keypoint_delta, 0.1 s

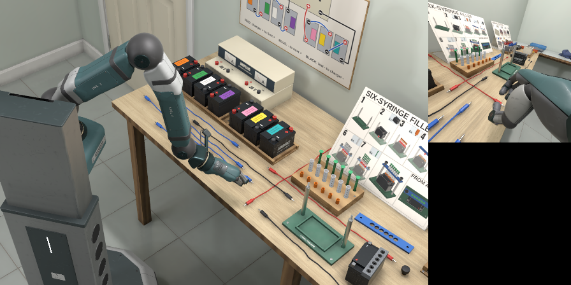R 98 1360 1277, 35 86 38, 80 -6 -60, 11, tips 18 28 107, 18 65 107, 6 43 74. Base. Camera 2226, 1 68 73, 100 -2 0

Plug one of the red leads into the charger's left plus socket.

R521534467504497502507498493t500500499i500500500m500500500 B500500500
